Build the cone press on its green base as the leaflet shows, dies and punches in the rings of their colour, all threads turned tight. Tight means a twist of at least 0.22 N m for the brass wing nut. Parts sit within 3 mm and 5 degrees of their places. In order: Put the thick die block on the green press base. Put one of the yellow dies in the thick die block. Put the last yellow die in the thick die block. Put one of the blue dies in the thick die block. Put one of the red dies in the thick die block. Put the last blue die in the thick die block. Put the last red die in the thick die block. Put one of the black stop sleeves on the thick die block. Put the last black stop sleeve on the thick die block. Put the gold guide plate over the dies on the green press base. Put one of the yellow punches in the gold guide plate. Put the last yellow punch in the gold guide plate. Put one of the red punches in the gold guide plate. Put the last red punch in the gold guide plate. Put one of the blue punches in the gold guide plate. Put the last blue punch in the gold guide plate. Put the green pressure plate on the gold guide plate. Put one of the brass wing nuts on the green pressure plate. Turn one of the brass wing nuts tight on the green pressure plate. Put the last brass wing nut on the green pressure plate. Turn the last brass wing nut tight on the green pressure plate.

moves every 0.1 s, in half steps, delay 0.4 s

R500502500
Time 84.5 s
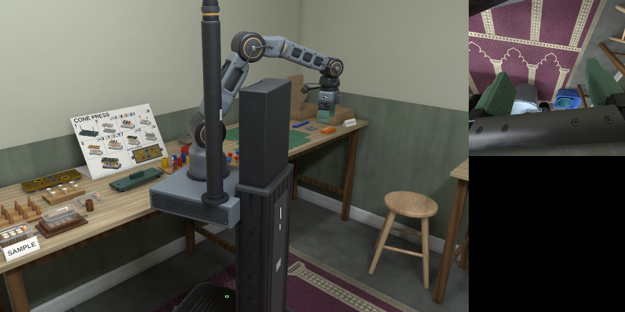C521 R591601619500600500543500590094e514531592

hold
R498502502
B500500499
B500500498
B500500497
R500502502 B500500497
R498502504500498500500 B500500496
B500500496
R498502502 B500500495
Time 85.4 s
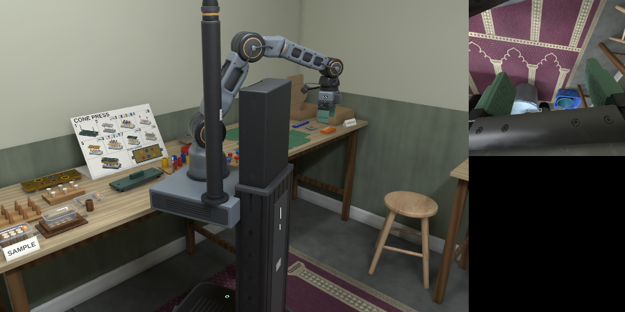C521 R591601619500600500543500590094e514531592

R498502504 B500500495
R496502506500498500500 B500500494
R496502508 B500500494
R496502508500498500500 B500500493
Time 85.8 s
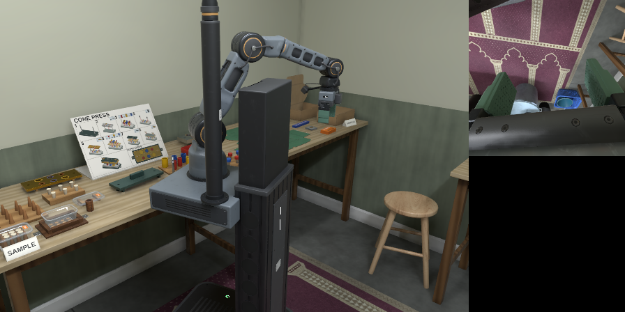C521 R591601619500600500543500590094e514531591

R496502508500498500500 B500500493
R496502508500496500500 B500500492
R495502510 B500500492
R495502512500496500500 B500500491
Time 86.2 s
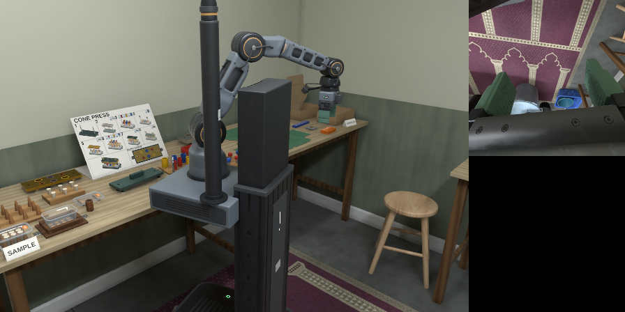C521 R591601618500600500544500590094e514531591

R495502512 B500500491
R495502512500496500500 B500500490
R495502510 B500500489
R493502513500496500500 B500500489
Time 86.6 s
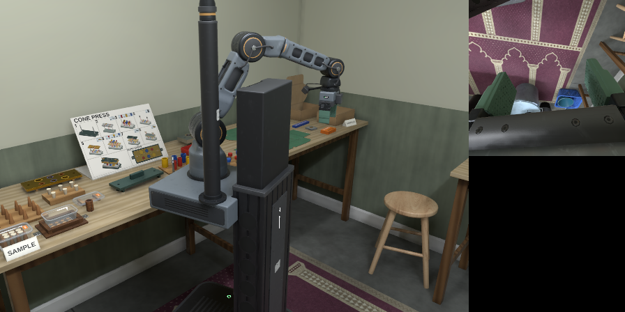C521 R591601618500600500544500590094e514531592

R493502515500496500500 B500500489
R492502517500496500500 B500500488
R492502517500496500500 B500500487
R494502515500496500500 B500500487
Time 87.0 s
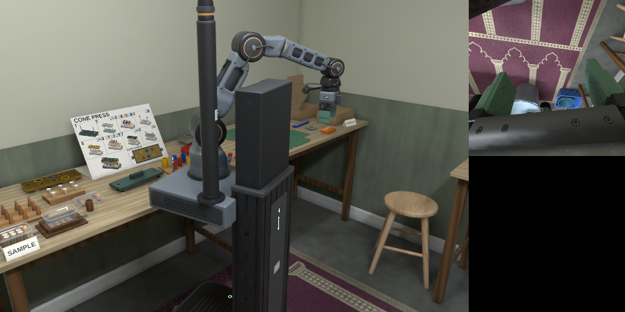C521 R591601618500600500544500590094e514531592

R492502517500494500500 B500500487
R493502519500494500500 B500500486
R491502520500494500500 B500500486
R491502518500496500500 B500500485
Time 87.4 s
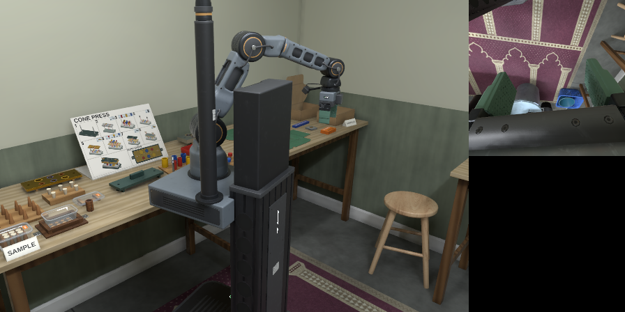C521 R591601617500600500545500589094e514531592

R491502520500494500500 B500500485
R491502520502494500500 B500500484
R490502520502494500500 B500500484
R488502523500494500500 B500500483
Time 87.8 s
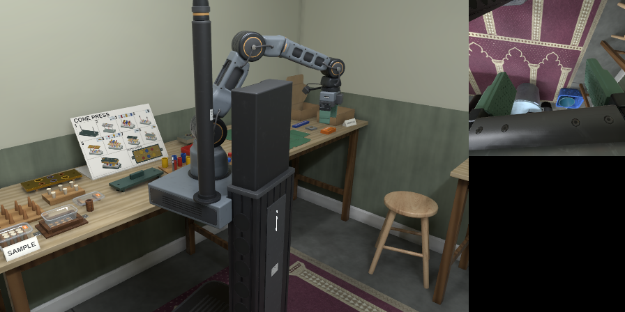C521 R592601617500600499545501589094e514530592

R489502523500494500500 B500500483
R491502523500494500500 B500500483
R489502523500494500500 B500500482
R488502526500492500500 B500500482
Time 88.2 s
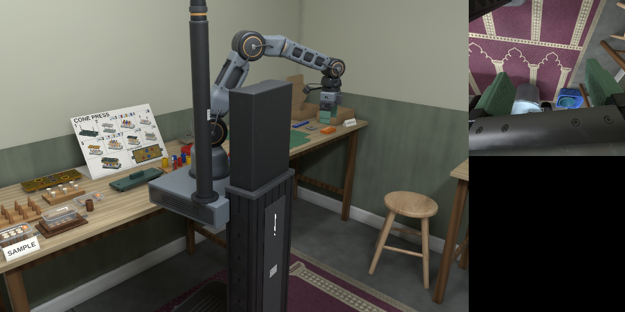C521 R592601617500600500545500589094e514530592

R488502526500492500500 B500500481
R489502526500492500500 B500500481
R488502524500494500500 B500500480
R489502524500492500500 B500500480
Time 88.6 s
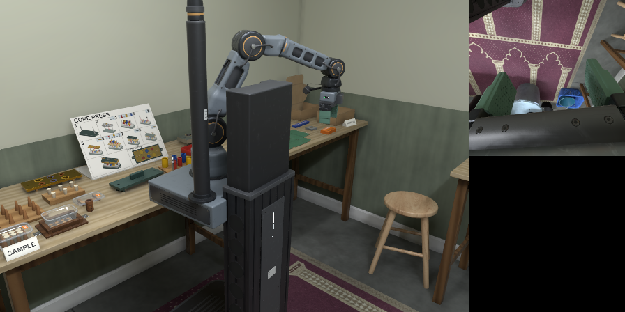C521 R592601617500600500546500589094e514530592

R488502527500492500500 B500500480
R486502528500492500500 B500500480
R487502528501492502500 B500500479
R487502528501492502500 B500500479
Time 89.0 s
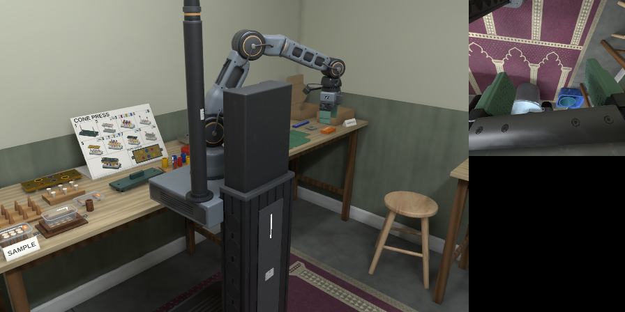C521 R592601616500600500546500589094e514530593

R488502529500492500500 B500500478
R486502530500492500500 B500500478
R485502531500492500500 B500500478
R485502531500490500500 B500500478
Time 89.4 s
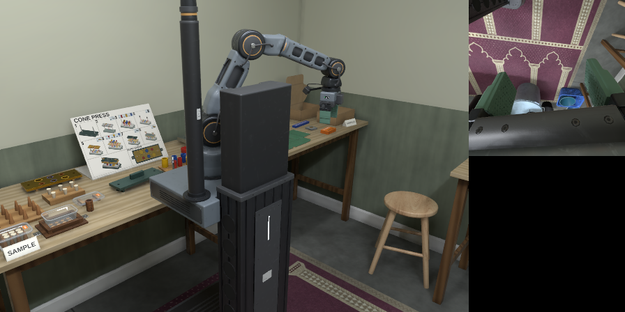C521 R592601616500600500546500589094e514529593

R486502531500490500500 B500500477
R486502531500492500500 B500500476
R487502531500492500500 B500500476
R486502533500490500500 B500500477
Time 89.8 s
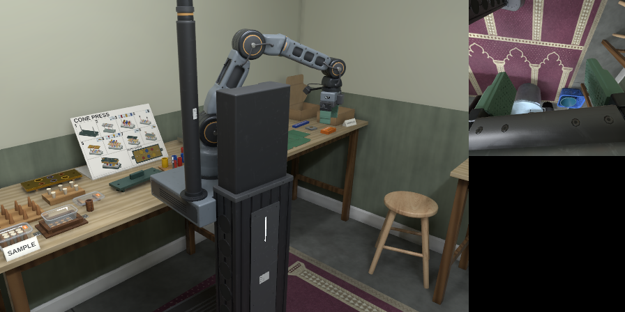C521 R592601616500600500546500589094e514529593

R485502534502490499500 B500500476
R485502534502490499500 B500500476
R485502533500490500500 B500500475
R485502533500490500500 B500500476
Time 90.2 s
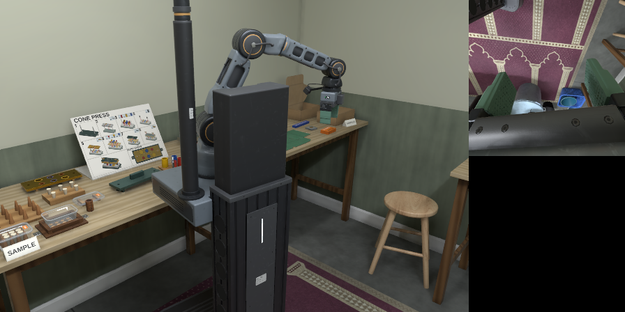C521 R592601616500600499546501589094e515529593

R484502534500490500500 B500500475
R485502535501490502500 B500500475
R485502535501492502500 B500500474
R486502535500492500500 B500500474
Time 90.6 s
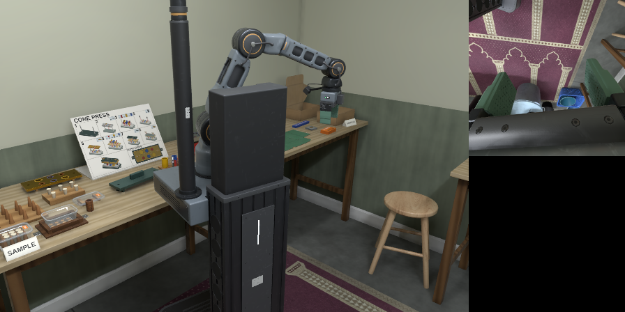C521 R592601616500600500546500589094e514528594

R482502536500490500500 B500500474
R483502537500488500500 B500500475
R484502537500490500500 B500500475
R484502537500490500500 B500500474
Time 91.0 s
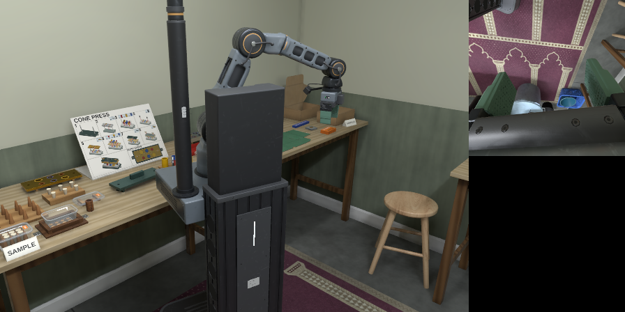C521 R592601616500600500546500589094e515528594

R484502536500490500500 B500500473
R483502535500490500500 B500500473
R484502535500490500500 B500500473
R484502538500488500500 B500500474
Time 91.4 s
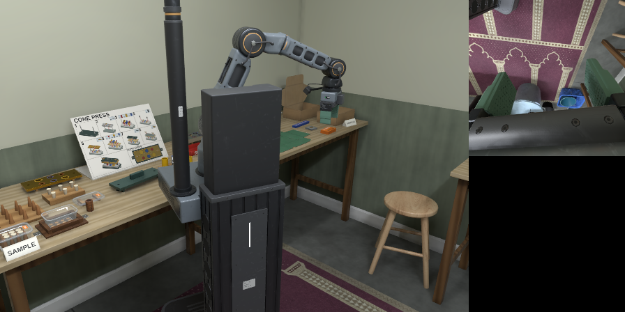C521 R592601616500600500546500589094e515527594

R484502537500488500500 B500500474
R483502539501490501500 B500500473
R482502538501490501500 B500500473
R484502537500490500500 B500500473
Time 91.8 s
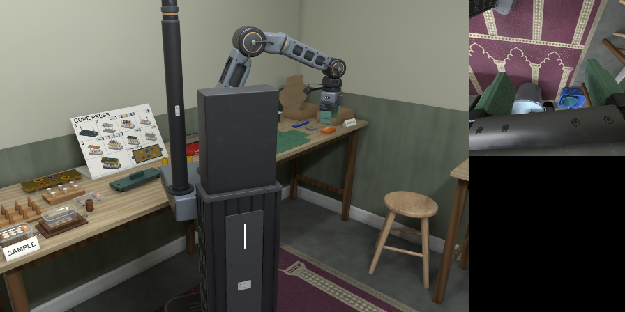C521 R592601615500600499547501588094e515527594

R482502537500490500500 B500500473
R483502538500490500500 B500500473
R484502538500488500500 B500500473
R485502538500488500500 B500500473
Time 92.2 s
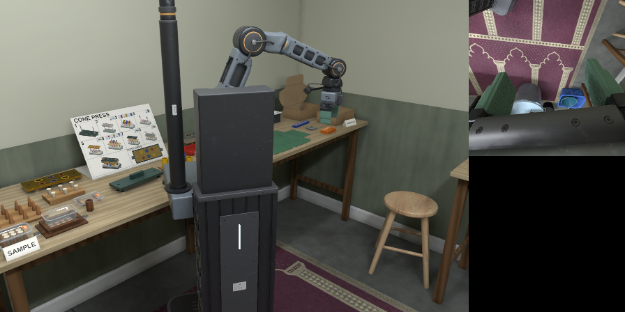C521 R592601615500600500547500589094e515527594

R482502539500490500500 B500500473
R482504538502490501500 B500500473
R482504539502488501500 B500500473
R484502537500488500500 B500500473
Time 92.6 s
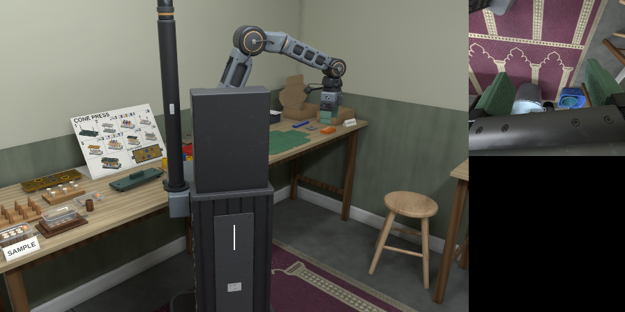C521 R592601615500600499546501589094e515526594

R483500537501490498500 B500500473
R483502539501490498500 B500500473
R482502538500490500500 B500500473
R483502538499488502500 B500500474
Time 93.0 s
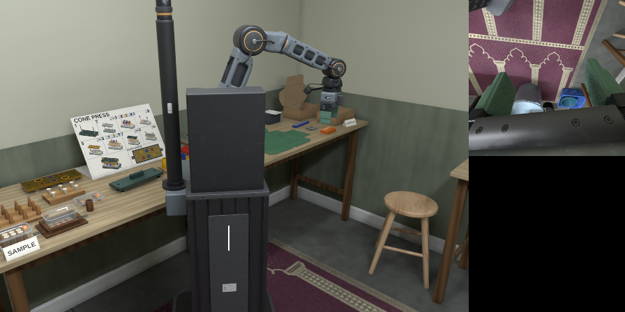C521 R592601616499600500546500589094e515526594

R484502537500488500500 B500500474
R485502537500490500500 B500500474
R484502537502490501500 B500500473
R483502536502490501500 B500500473
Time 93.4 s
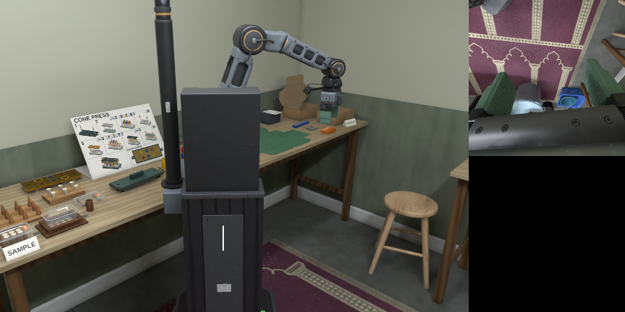C521 R592601616500600500546500589094e515525594

R483502536500490500500 B500500474
R483502539500490500500 B500500475
R484502539500488500500 B500500475
R484502537500490500500 B500500474
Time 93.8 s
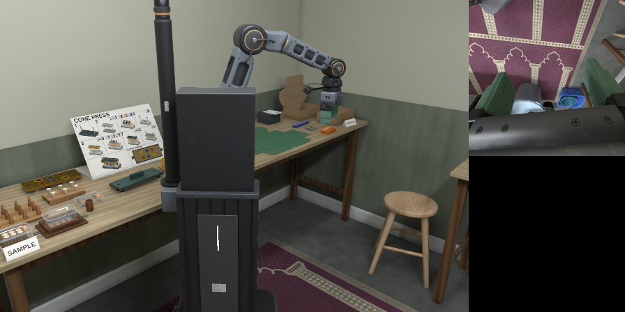C521 R592601616500600500546500589094e516525594

R483502534500490500500 B500500474
R484502535500490500500 B500500475
R484502535500490500500 B500500475
R485502535502490500500 B500500475
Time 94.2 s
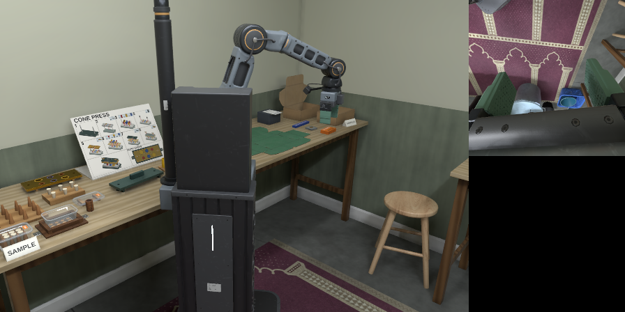C521 R592601616500600500546500589094e516525594

R484502535502490500500 B500500475
R484502535500490500500 B500500476
R485502536500490500500 B500500476
R486502534500490500500 B500500476
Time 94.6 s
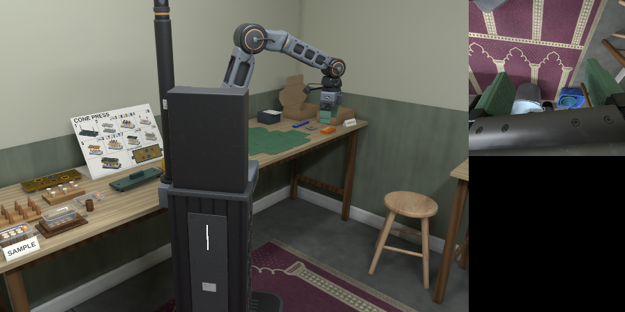C521 R592601616500600499546501589094e516525593

R485502532500490500500 B500500476
R483502532500490500500 B500500477
R484502534500490500500 B500500478
R486502535500492500500 B500500478
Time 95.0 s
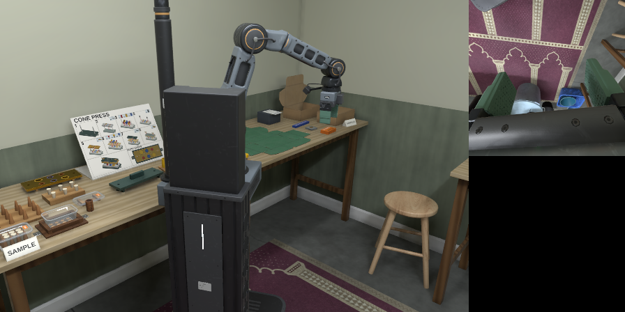C521 R592601616500600500546500589094e516524593

R487504533500492500500 B500500478
R486504531502490500500 B500500478
R486502529502490500500 B500500478
R487500529500492500500 B500500478
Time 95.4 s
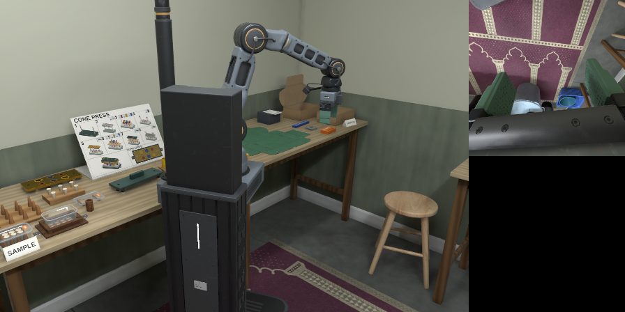C521 R592601617500600499545500589094e516524593

R487502530500492500500 B500500479
R486502530500492502500 B500500480
R486502530500492502500 B500500480
R487502530500492500500 B500500480
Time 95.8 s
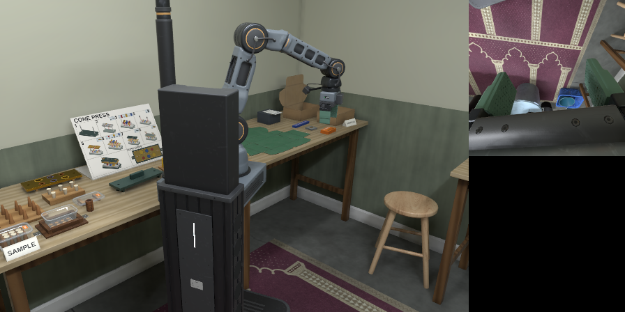C521 R592601617500600500545500589094e516524592

R487504528500492500500 B500500480
R487502527500492500500 B500500481
R488502527500492500500 B500500481
R488502527502492500500 B500500482
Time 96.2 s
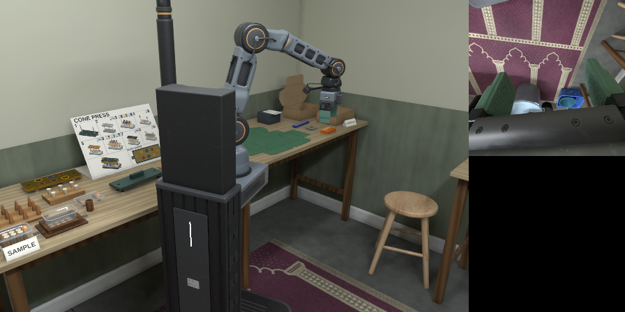C521 R592601617500600500545500589094e517524592

R488502527502492500500 B500500482
R489502525500492500500 B500500483
R489502525500492500500 B500500483
R487502526500492500500 B500500483
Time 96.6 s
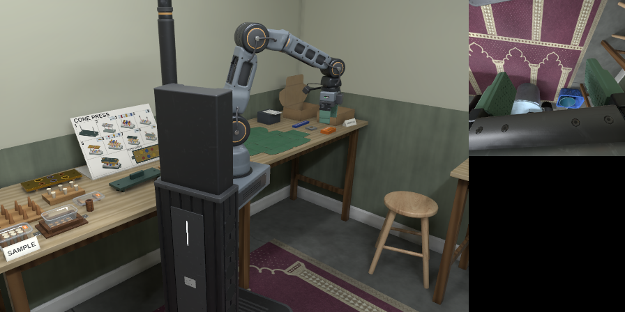C521 R592601617500600499545501589094e517524591

R489502524500494500500 B500500483
R489502522500494500500 B500500484
R489502522500494500500 B500500485
R490502524500494500500 B500500486
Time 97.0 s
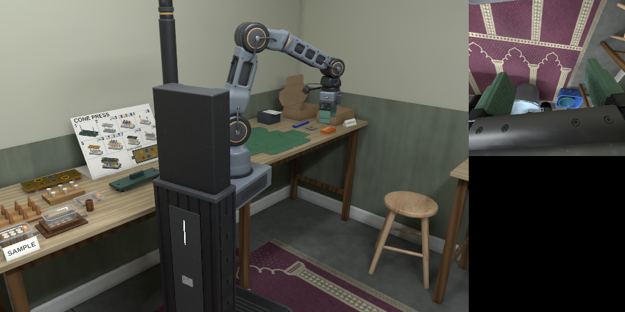C521 R592601617500600500544500590094e517524591

R490502522500494500500 B500500486
R490502520500494500500 B500500486
R492502518500494500500 B500500486
R492502518500494500500 B500500487
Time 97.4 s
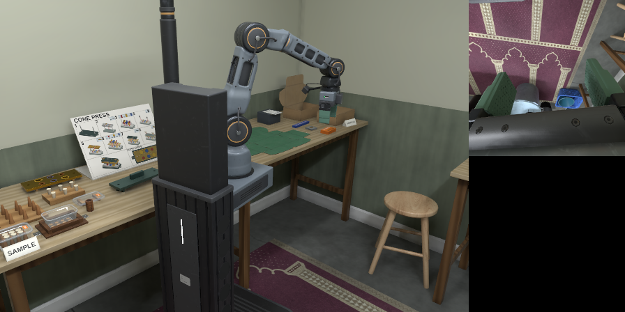C521 R591601618500600500544500590094e517523591

R492504518500494500500 B500500488
R490502519500494500500 B500500488
R492502518 B500500488
R492502517502496501500 B500500489
